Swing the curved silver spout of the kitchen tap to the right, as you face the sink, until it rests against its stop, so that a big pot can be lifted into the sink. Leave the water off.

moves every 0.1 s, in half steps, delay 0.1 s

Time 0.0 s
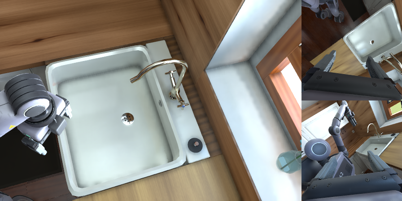C566 R411678174516507599590541483094e362734119 L459667303500600501547499588094e403647273

hold
L509506511500496497500
L521516528500492492495
L537528551500486483500
L547536569499482477497
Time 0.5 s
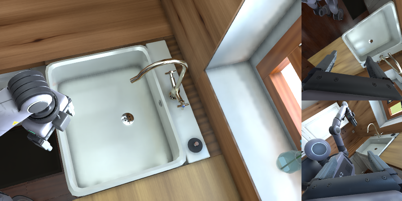C566 R411678174516507599590541483094e362734119 L462669307504600501543498590089e404647273

L553540581498478473500e511498532
L556540583496476475496e512498539
L556540583495478473500e524504533
L556538583495478473497e533510529
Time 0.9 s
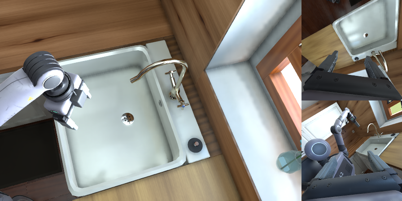C566 R411678174516507599590541483094e362734119 L473677323521598500528493596082e407647279

L556538583494478472500
L555538585494478472497
L555538585494478472500
L556538583492478473496
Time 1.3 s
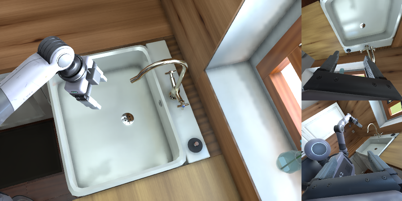C566 R411678174516507599590541483094e362734119 L484685341540592500512494599076e413649287

L557540582489480473500e519516565
L557540582489480473497e517518569
L557540579488482472500
L561542575488482472497
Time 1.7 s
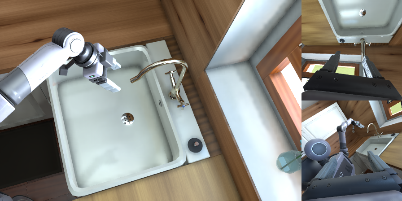C566 R411678174516507599590541483094e362734119 L496694358556583501497501600069e418652300

L560542568488484475500
L555538558488486478500
L545532545491488480500
L536524532493492485500
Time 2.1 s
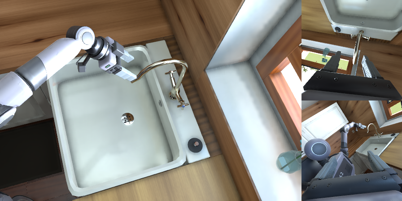C566 R411678174516507599590541483094e362734119 L508702371569573501487512598066e423660313

L522514518495494490500
L510506507
hold
hold
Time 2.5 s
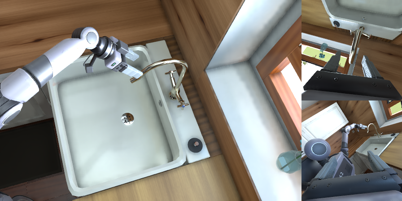C566 R411678174516507599590541483094e362734119 L512705374573568501484515598066e425663318

L503502500
L514512505
L527524509
L540540510
L547546509501500499474
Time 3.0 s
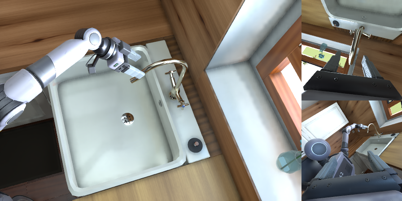C566 R411678174516507599590541483094e362734119 L514707375573569501484515598066e427666319

L544542506
L534532502500500500460
L523522499500500500460
L514514500500500500465
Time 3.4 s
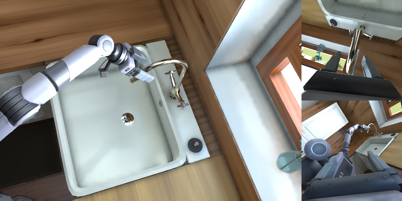C566 R411678174516507599590541483094e362734119 L523716376573568502484515598054e433675323

L508506500
L510508501
L513508495497498497500
L514508488493494496493
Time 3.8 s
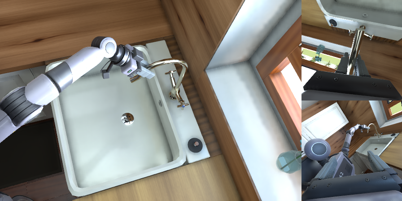C566 R411678174516507599590541483094e362734119 L524717376573568502484514598024e434677323

L519508477489490495504
L525506468483484492500e498484482
L534506458478480488500
L541504451474478484500
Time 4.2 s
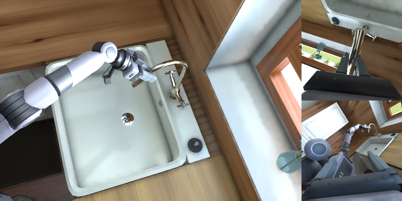C566 R411678174516507599590541483094e362734119 L526717371575566502480519596024e434675320

L548504449473478482500
L552504450473478482500
L558502453473480482500
L562502457473480482500
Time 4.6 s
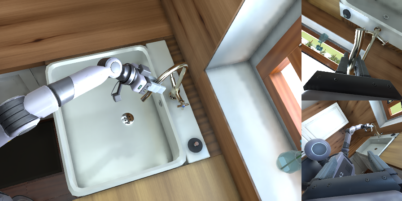C566 R411678174516507599590541483094e362734119 L535717360582558503470537588024e435672314

L561502464475482482500
L556502473478484482500e528532482
L550502482481488485500e528536482
L543502486484490488500e528538485
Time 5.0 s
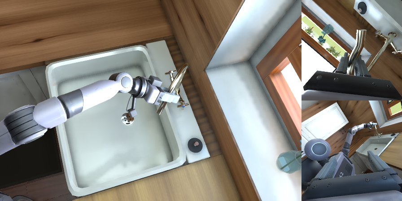C566 R411678174516507599590541483094e362734119 L547716352587549505466553578025e440677309

L537502491488492489500
L528502494491492492490
L518504498
L510504498494498497500
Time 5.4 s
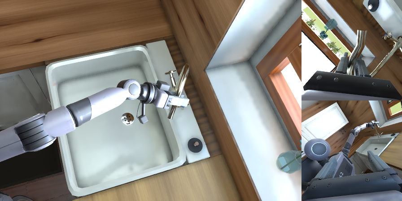C566 R411678174516507599590541483094e362734119 L554716350590543507466560573025e444683307

hold
L508504500
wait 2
L506504500496498499515
L504504501496500499525
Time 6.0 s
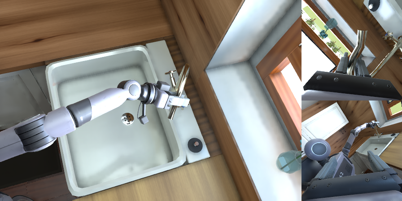C566 R411678174516507599590541483094e362734119 L554716350590543507466560572025e445684307

hold
hold
hold
hold
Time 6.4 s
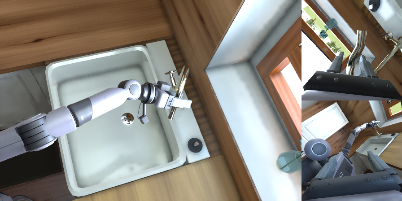C566 R411678174516507599590541483094e362734119 L554716350590543506466561572050e445684307

hold
L496496499500498500515
L484492499
L466482498500500500500
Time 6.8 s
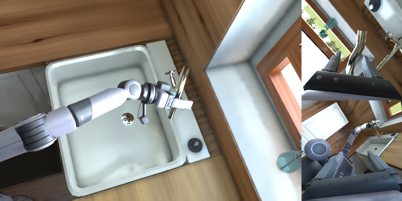C566 R411678174516507599590541483094e362734119 L554716350590543507466561571065e444683307

L442472497
L424464496
L409460491
L401460489
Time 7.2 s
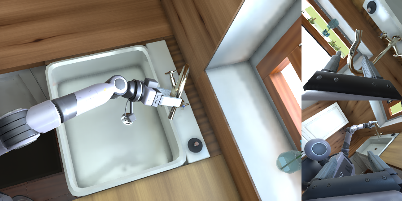C566 R411678174515507599590541483094e362734119 L541710349590543506466562571065e437670305

L396468482e430428461
L399476479e446446438
L419484481e462464442
L444490486e475480457
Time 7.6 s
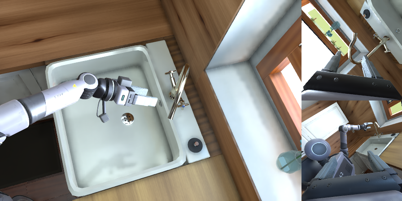C566 R411678174515507599590541483094e362734119 L521704345590543506466562571065e423655297

L470498494500498500500
hold
hold
hold
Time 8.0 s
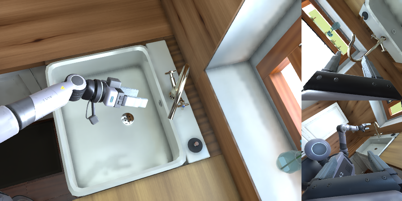C566 R411678174515507599590541483094e362734119 L515703344590543507466561571065e419652292

hold
hold
hold
hold
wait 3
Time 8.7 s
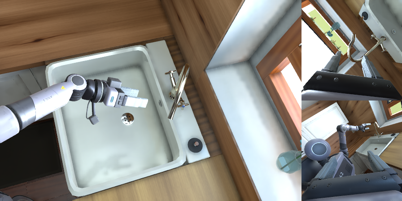C566 R411678174516507599590541483094e362734119 L515703344590543507465561571065e419652292

hold
hold
hold
hold
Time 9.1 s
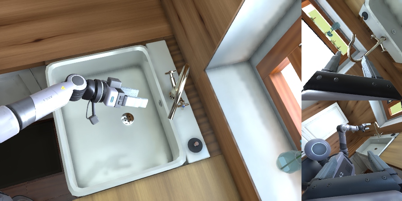C566 R411678174516507599590541483094e362734119 L515703344590543507465561571065e419652292

hold
hold
hold
hold
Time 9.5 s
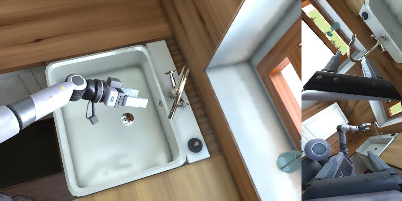C566 R411678174516507599590541483094e362734119 L515703344590543507465561571065e419652292

done
